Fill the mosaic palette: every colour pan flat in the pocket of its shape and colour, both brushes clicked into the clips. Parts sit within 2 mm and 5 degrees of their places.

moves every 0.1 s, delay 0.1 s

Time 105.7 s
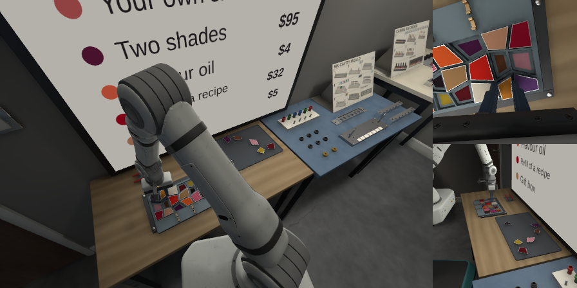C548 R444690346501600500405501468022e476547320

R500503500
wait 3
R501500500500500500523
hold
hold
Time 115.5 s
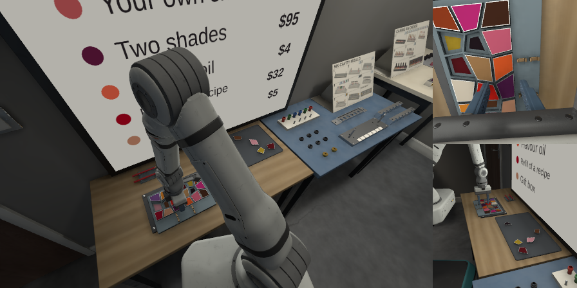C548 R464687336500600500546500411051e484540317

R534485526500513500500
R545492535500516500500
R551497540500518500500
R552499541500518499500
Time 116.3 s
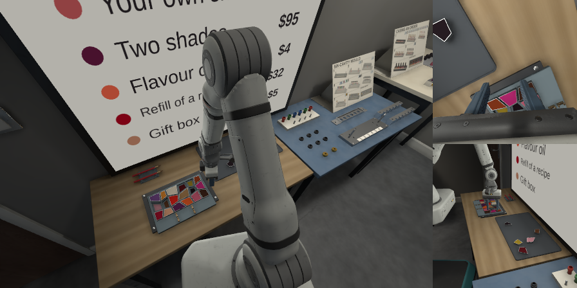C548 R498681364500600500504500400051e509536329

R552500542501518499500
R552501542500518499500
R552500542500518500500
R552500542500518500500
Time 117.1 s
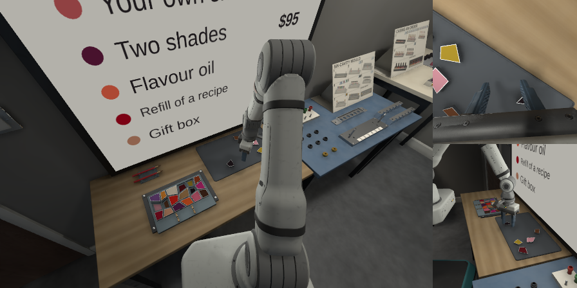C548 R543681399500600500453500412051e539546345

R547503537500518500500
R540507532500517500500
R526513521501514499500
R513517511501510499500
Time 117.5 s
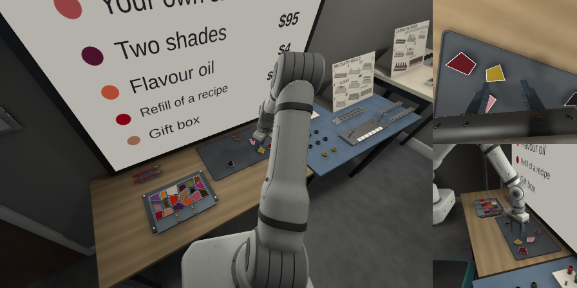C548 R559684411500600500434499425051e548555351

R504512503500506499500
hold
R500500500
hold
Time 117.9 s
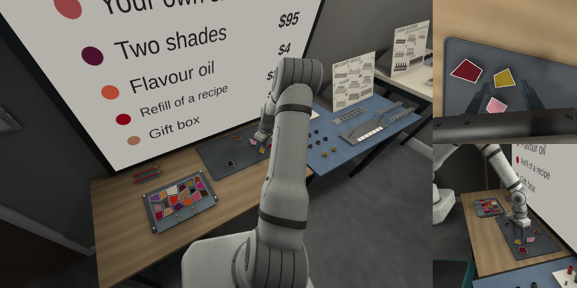C548 R560687412500600500430500429051e548558353

hold
R500505500
R500510500
R500512500
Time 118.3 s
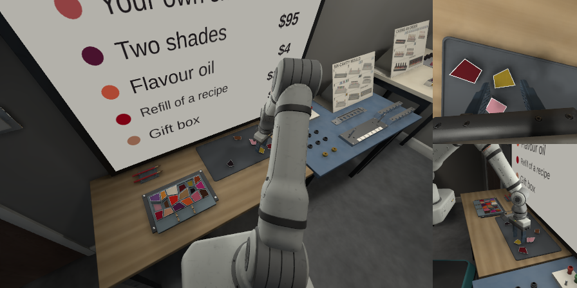C548 R560689412500600500430500428051e549559354

R500509500
R500504500
R500502500
hold
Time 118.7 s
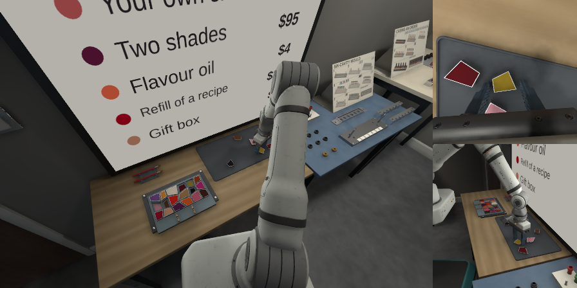C548 R560692412500600500430500428051e549560355

R500500499
hold
R500500500500500500460
R500500500500500500460
R500500500500500500460
R500499499500500500460
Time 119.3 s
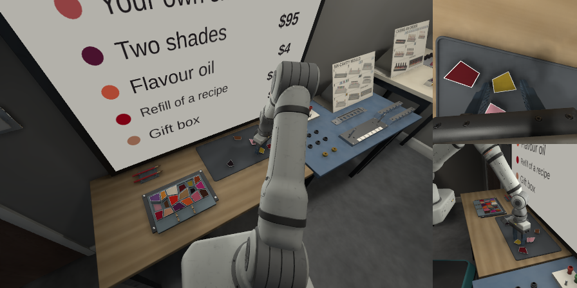C548 R560692412500600500430500428048e549561355

R500499500500500500461
hold
R500495500
R500487500
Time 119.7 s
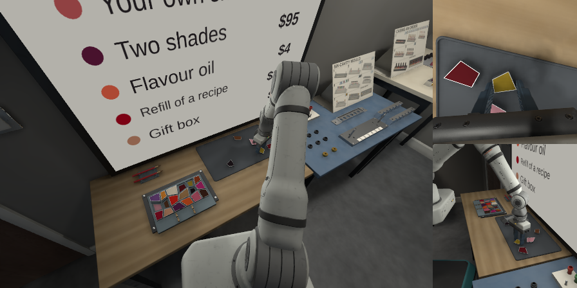C548 R560692412500600500430500428037e549560355

R495480497501504500500
R485477491501512500500
R470481483500522500500
R454488475499531501500
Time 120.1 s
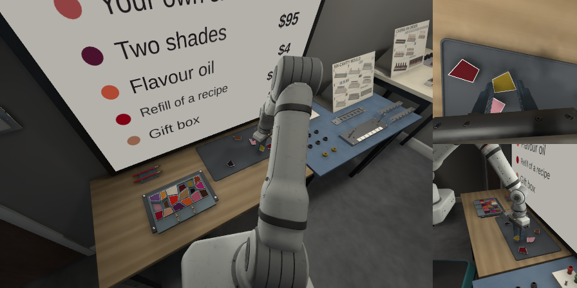C548 R556684410501600501423501436037e545553350

R444495469500537501500
R441498467500539500500
R441499466500539500500
R441499467500539501500
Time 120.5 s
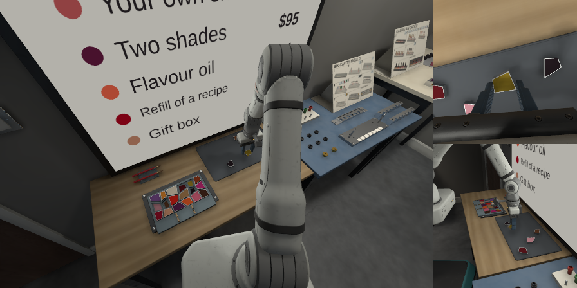C548 R534682398501600501402501482037e532546345

R440500467500539501500
R440499467500539501500
R440500466499539501500
R441500467500540501500
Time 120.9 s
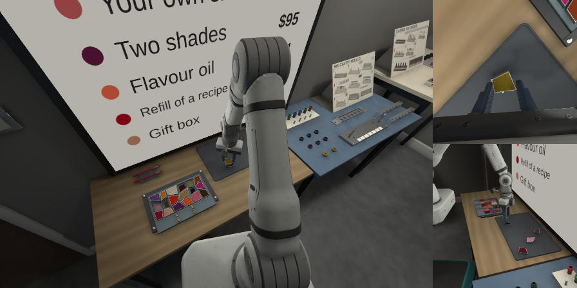C548 R510682385501600501406501535037e517542339

R441500467500540501500
R440500467500539501500
R443501469500539501500
R449504471499539501500
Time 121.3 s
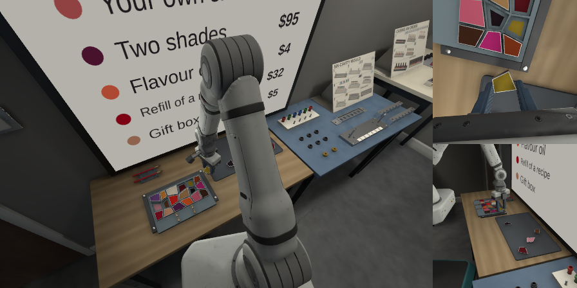C548 R489682373501600500433500574037e506540334

R461509478499535501500
R476515487500528501500
R489515495500519501500
hold
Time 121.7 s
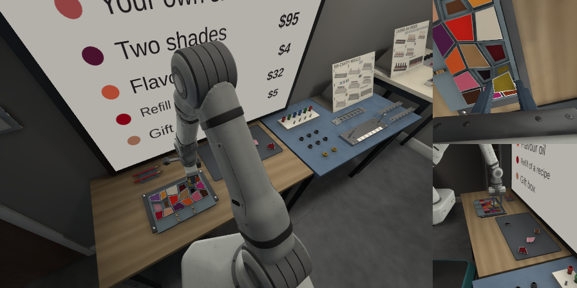C548 R473686364500600500478500598037e494544331

hold
R500500500
hold
R500500500
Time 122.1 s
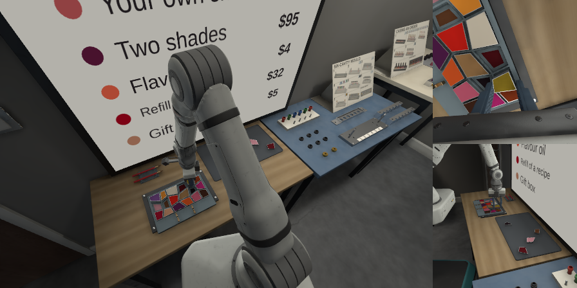C548 R472687364500600500482500598037e494544332

hold
R500501500
R500506500
R500508500
R500508500
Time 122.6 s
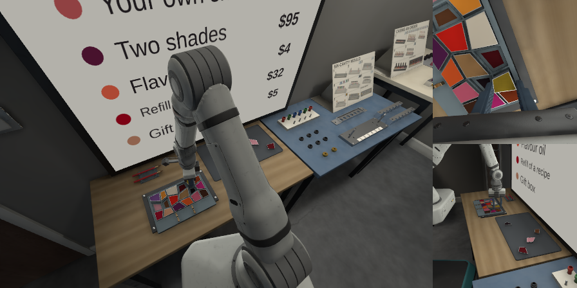C548 R472689364500600500482500598037e493545333

R500506500
R500506500
R500504500
hold
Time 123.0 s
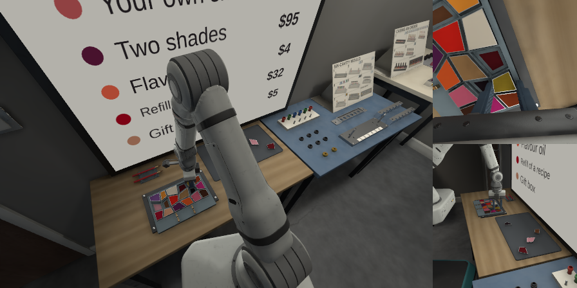C548 R472692364500600500482500598037e493547334

hold
R500500500500500500510
hold
hold
hold
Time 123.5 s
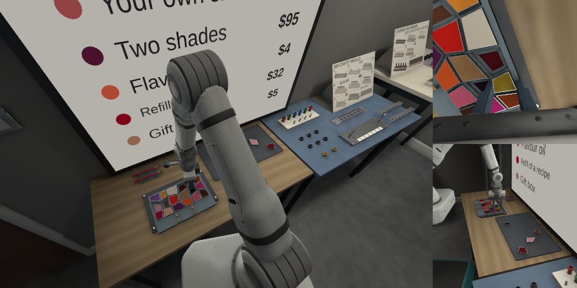C548 R472692364500600500482500598041e493547334

hold
hold
R500496500
R500489500
R505481502500498500500
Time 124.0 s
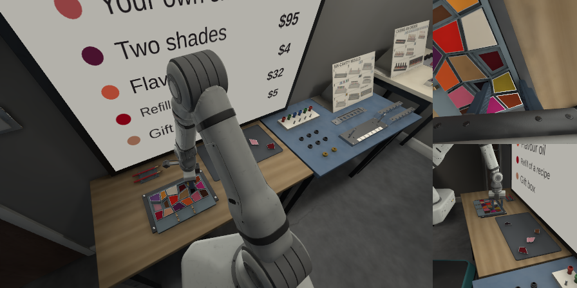C548 R472691364500600500482500598047e493546333

R513477506500494500500
R526479514500489500500
R541485522500484500500
R552492528500481500500
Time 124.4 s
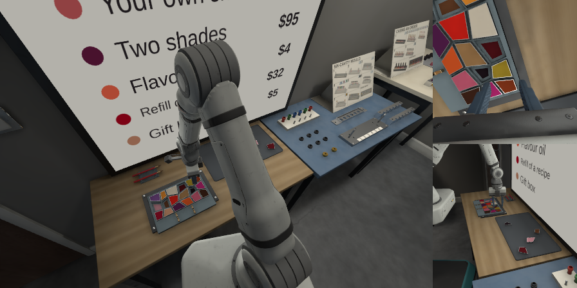C548 R477683366500600500474500597047e499541331

R556497530500480500500
R556500530500480499500
R556501530500480499500
R553502529500480499500
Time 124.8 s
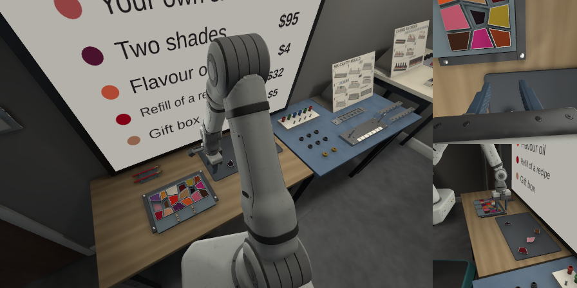C548 R501681379499600499446500584047e516541338

R548505526500480499500
R536510520501482499500
R521516512501486499500
R509515504500491499500
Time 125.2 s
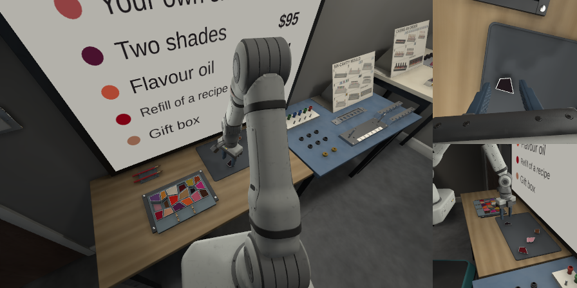C548 R519684389500600500426500568047e525545344

R502509501
R500502500500499500500
hold
hold
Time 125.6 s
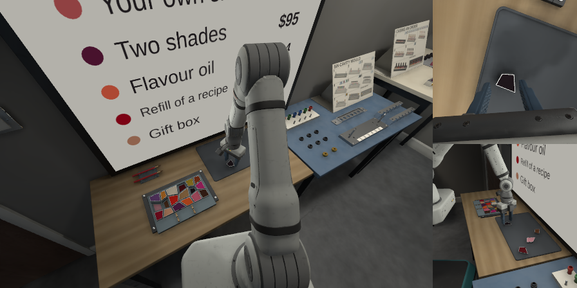C548 R520687389500600499423501563047e525547345

R500504500
R500509500
R500511500
R500509500
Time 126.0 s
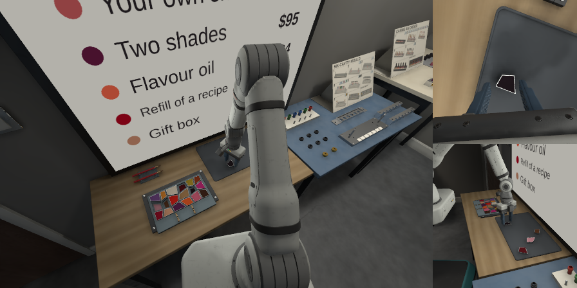C548 R520689389500600499423501564047e525548346

R500505500
R500502500
hold
hold
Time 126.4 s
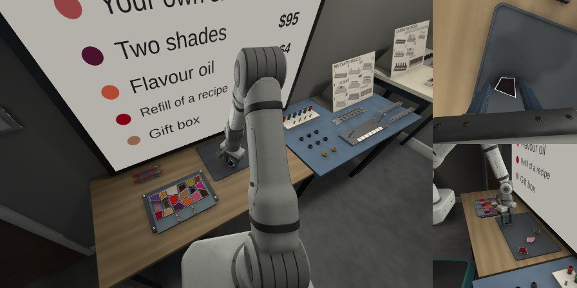C548 R520692389500600500423500564047e525550348

R500500500501500500460
R500500500501500500460
R500499500500500500460
R500499500500500500465
hold
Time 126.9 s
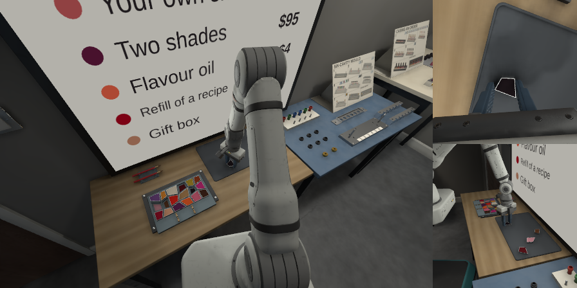C548 R520691389500600500423500564034e525549348

hold
R500495500
R500487500
R499481498500495500500
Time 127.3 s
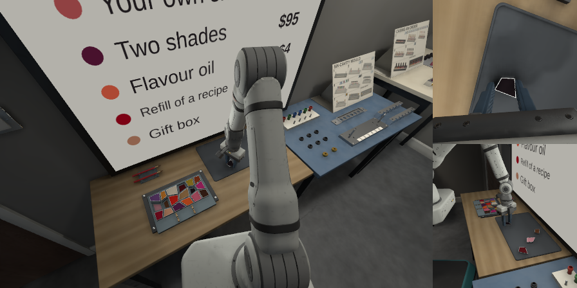C548 R520691389500600500423500564034e525549347

R496481496499486500500
R489485492499475500500
R482489486500465500500
R477492482500459500500
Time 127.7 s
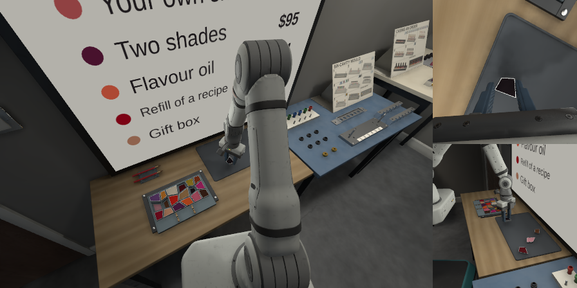C548 R518684388500600500413500549034e524544343

R475494481500457500500
R474497481500457500500
R474499480500457500500
R474499480500457500500
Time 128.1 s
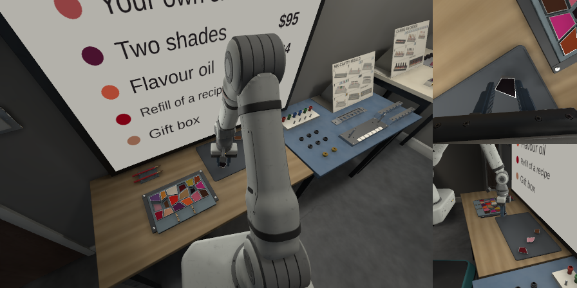C548 R507682379500600500401500485034e516540337

R474500480499457500500
R474500481499457500500
R474500480500457500500
R474500480500457501500
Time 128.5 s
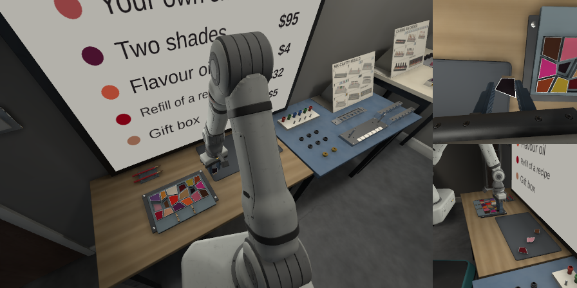C548 R496682372501600500427500432034e510539333

R474500480500457501500
R474500481500457500500
R474500481500457500500
R474500480500457500500
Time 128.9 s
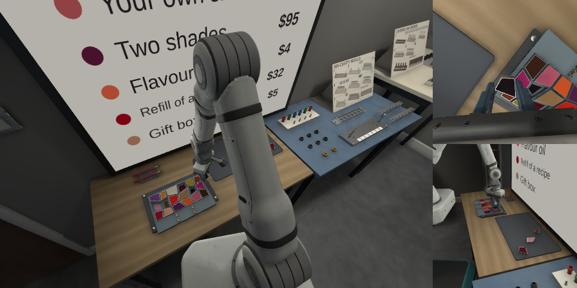C548 R487682365500600500471500404034e505538330

R475502480499457500500
R476504481499457500500
R480508484500457500500
R486510490500462501500
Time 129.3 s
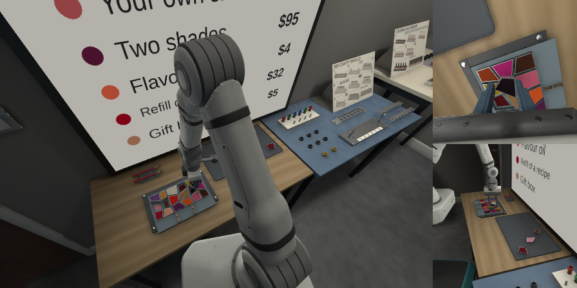C548 R476683356500600500538500407034e496539326

R493512495500470501500
R498509499500480500500
R500505500
hold
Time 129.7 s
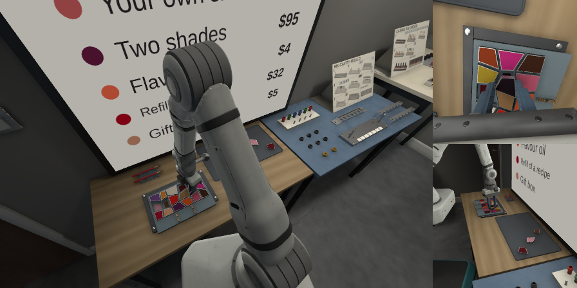C548 R473687354500600500568500427034e493541327

R501500500
hold
hold
hold
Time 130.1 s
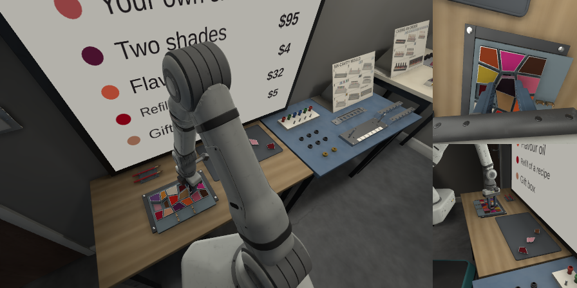C548 R474687354500600500570500428034e493541328

R500503500
R500506500
R500507500
R500506500
R500504500
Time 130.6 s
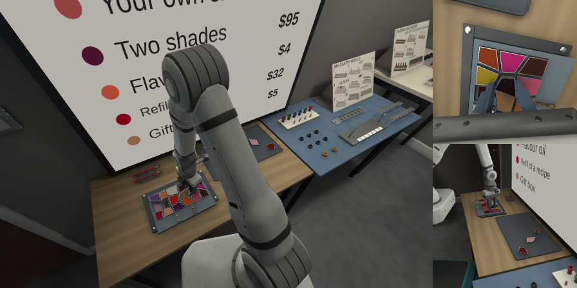C548 R474689354500600500569500428034e492543329

R500503500
hold
hold
hold
